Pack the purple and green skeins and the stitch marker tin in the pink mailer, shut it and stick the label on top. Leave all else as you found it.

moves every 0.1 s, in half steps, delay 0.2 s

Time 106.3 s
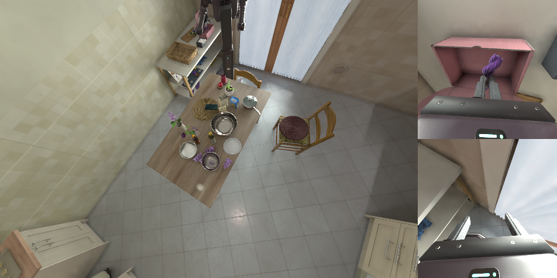C568 R554851860493585552599500513080e553804741 L427856858482593531440515422009e416805759

L510512531
L504508509502502499500
hold
L501498497
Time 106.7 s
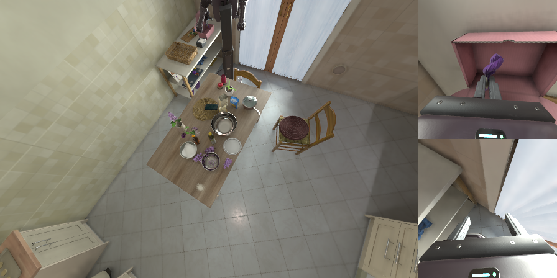C568 R554851860493585552599500513080e553804741 L431858872483593533437515424009e415805773

hold
hold
L503510501
L503524501
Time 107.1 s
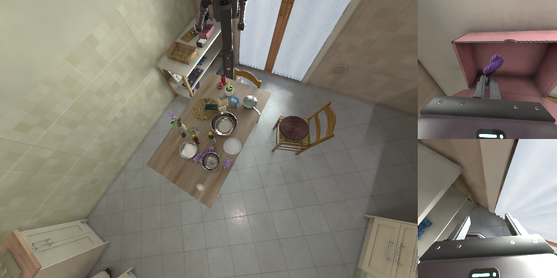C568 R554851860493585552599500513080e553804741 L431858872483593533437516424009e414805773

L500546500
L500566500
L500574500503498501500
L502570499
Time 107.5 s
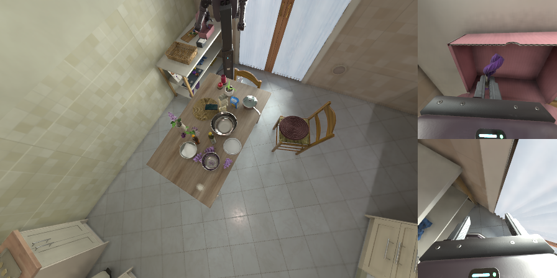C568 R554851860493585552599500513080e553804741 L432864873483593533437516424009e410803774

L501552497
L501532497500500500537
L501512497
hold
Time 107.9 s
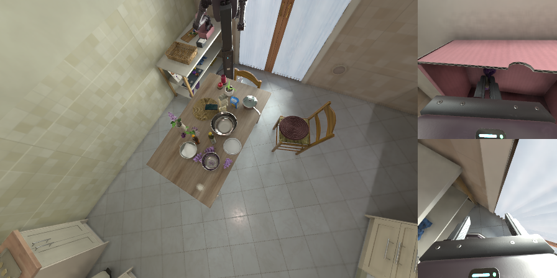C568 R554851860493585552599500513080e553804741 L432879873482592534437516424009e406800778

hold
hold
hold
hold
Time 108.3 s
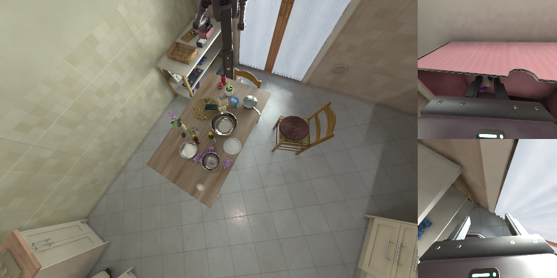C568 R554851860493585552599500513080e553804741 L431881873483593534437516424037e406800779

hold
hold
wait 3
L499482498
L501462497
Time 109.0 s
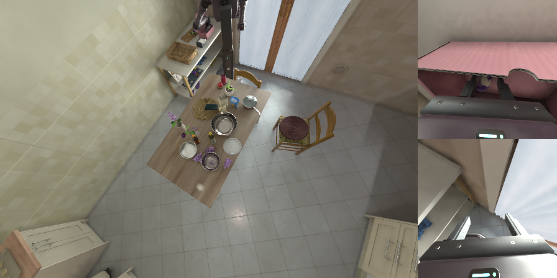C568 R554851860493585552599500513080e553804741 L431881873483593534437516424046e406800778

L501436493
L497414484499500498513e516514468
L488414459498500496500e526518446
L478428433498502496500e530516431
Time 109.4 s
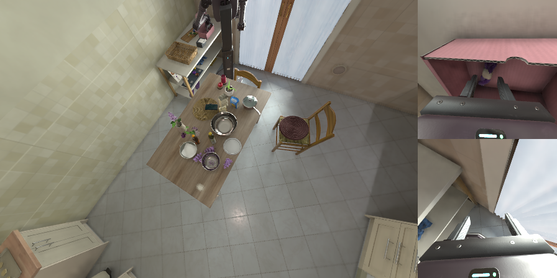C568 R554851860493585552599500513080e553804741 L431873873483593534437516424046e406800776

L471450412498502495500e522504419
L467472403498502492500e508490413
L463484400498502492500e493472408
L458492398497502493500e487456405
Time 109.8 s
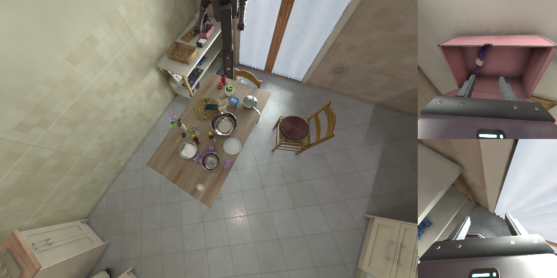C568 R554851860493585552599500513080e553804741 L427857860486593533437518424059e411802761

L455496402498502492500e487444405
L450500406498502492500e493440408
L440504413498504492500e501444420
L432508423498502492500e507450438
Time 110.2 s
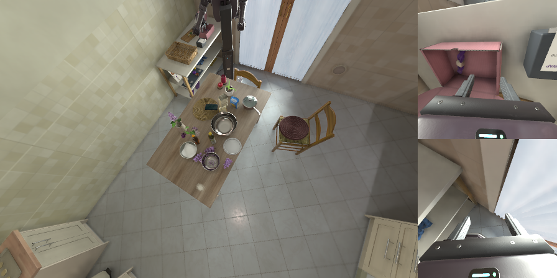C568 R554851860493585552599500513080e553804741 L417855838493594532437521425059e408793739

L421514442499502494500e500464462
L407518461498502496500e488478488
L400522484498500496500e474492516
L400524506498500496500
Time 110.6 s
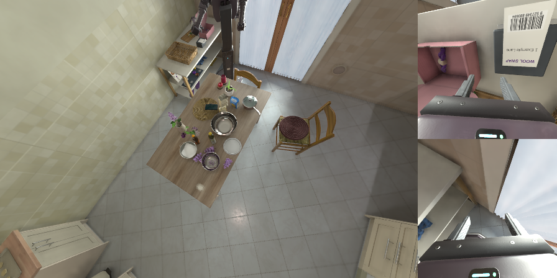C568 R554851860493585552599500513080e553804741 L401857822500595532437524427059e408782725

L404524526497500499500
L408524540
L413522551499498503500
L420520561498496505500
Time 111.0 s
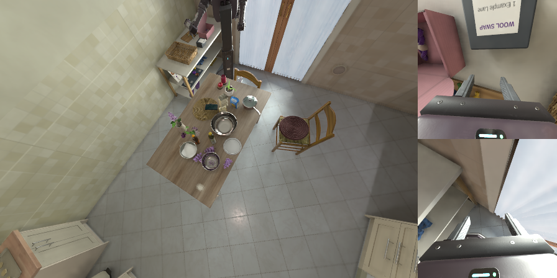C568 R553851860493585552599500513080e553804741 L379863823502595530437525426059e400781732

L430516574497494508500e465510591
L442510584496494511500e475512595
L465502591495492513500e485514593
L491494596495488518500e499518589
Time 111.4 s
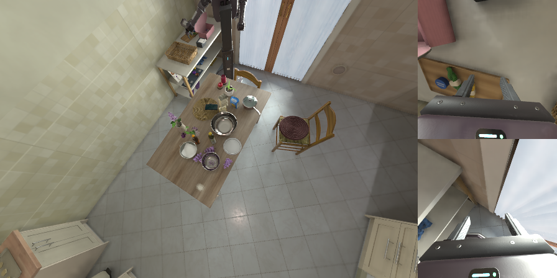C568 R553851860493585552599500513080e553804741 L361868837499596529438522424059e391782751

L519486595494488520500e510522579
L542482591494488520500e519524575
L551484582493486519500e526526572
L551488573495488518500
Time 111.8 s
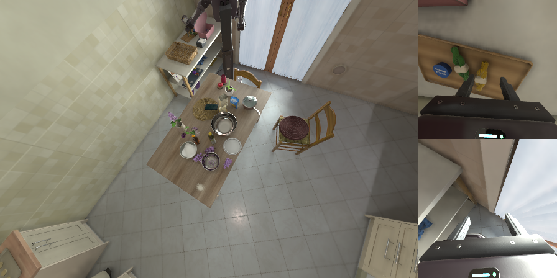C568 R553851860493585552599500513080e553804741 L357868858485596524442511419059e390786770

L532506547497492512500
L514520520498496505500
L503516503
hold
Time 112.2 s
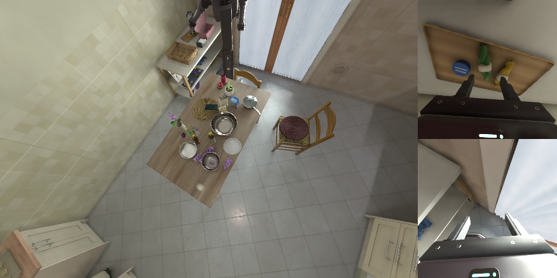C568 R554851860493585552599500513080e553804741 L367866874471594518449501414059e396790784

hold
hold
L502498499
hold
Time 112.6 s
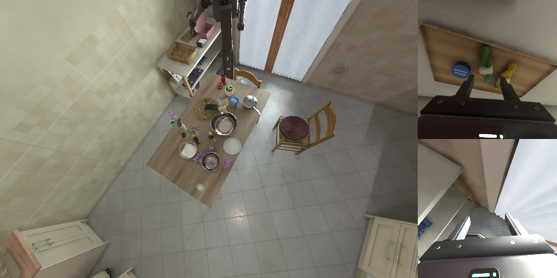C568 R553851860493585552599500513080e553804741 L367869874471594517449500414059e396791785

L502504499
L501518502
L500534504
L496546506
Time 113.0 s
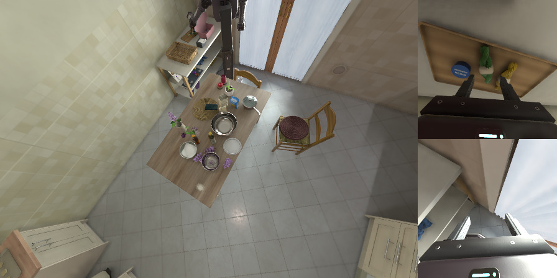C568 R554851860493585552599500513080e553804741 L367869875471594517449500414059e396791785

L496546506501500502500
L497536503
L500522500
hold
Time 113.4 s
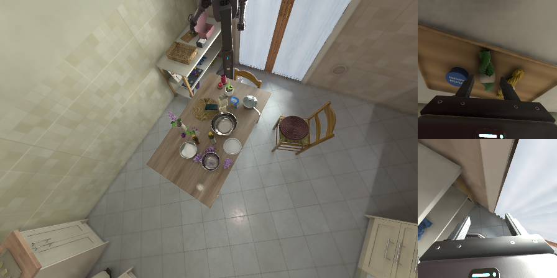C568 R554851860493585552599500513080e553804741 L366879876471594517449500414059e398791789

L501498497
L501496497500500500460
L501498497500500500460
L501498497500500500460
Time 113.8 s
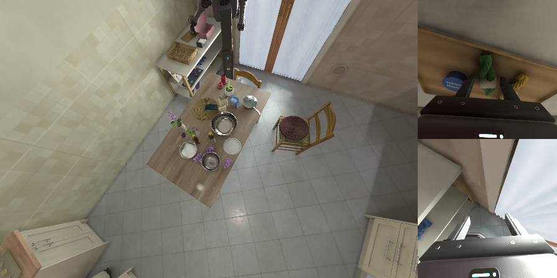C568 R554851860493585552599500513080e553804741 L366882877470594517449500414059e399792790

hold
hold
L502496499500500500460
L502496499500500500490
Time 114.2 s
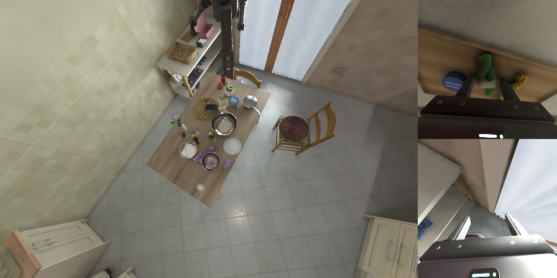C568 R554851860493585552599500513080e553804741 L366882877471594517449500414050e399792790

L501498497501500502490
L503498497501500502490
L503498497500500500495
L502498499
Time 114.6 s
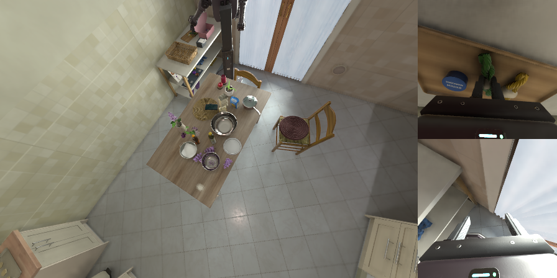C568 R554851860493585552599500513080e553804741 L366882877470594517449500414012e399792790

hold
L502494499
L503482497500500500497
L504468489502502499500
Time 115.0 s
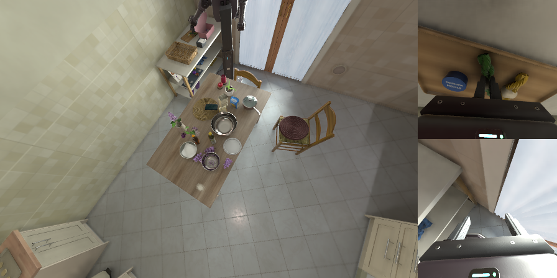C568 R554851860493585552599500513080e553804741 L366882877470594517449500414009e399792790

L501452469502508495500
L498444442499516489500e473486440
L491452418500522485500
L489466404499524483500
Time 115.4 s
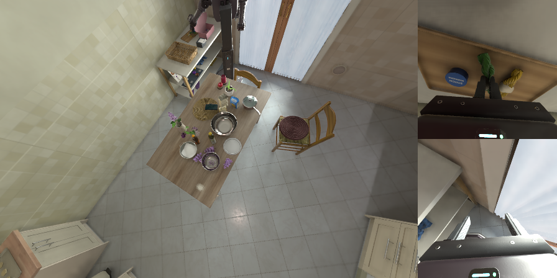C568 R554851860493585552599500513080e553804741 L366876874472594519447501415008e396790785

L491474399499524483500
L495476397500522480500e475458421
L505476396500522480500e487462423
L519474397499524483500e495464423
